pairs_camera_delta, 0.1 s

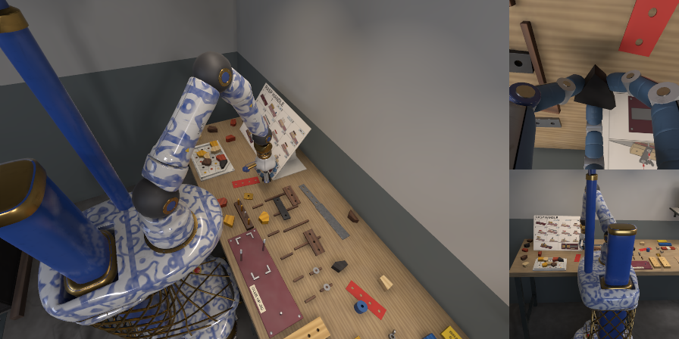R 56 34 1030, 12 64 76, 3 -77 64, 24, tips 0 -19 146, 19 11 146, -17 10 145. Base. Camera 842, 4 -68 -74

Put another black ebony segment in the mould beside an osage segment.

position x=-60 y=-16 z=+11 rotation rx=-0.8 ry=+4.0 rz=+5.1 grip=-15 thumb thumb_x=+0 thumb_y=+12 thumb_z=-5 index index_x=-18 index_y=-9 index_z=-9 middle middle_x=+15 middle_y=-8 middle_z=-7 | base forward=+0 left=+0 turn_left=+0.0
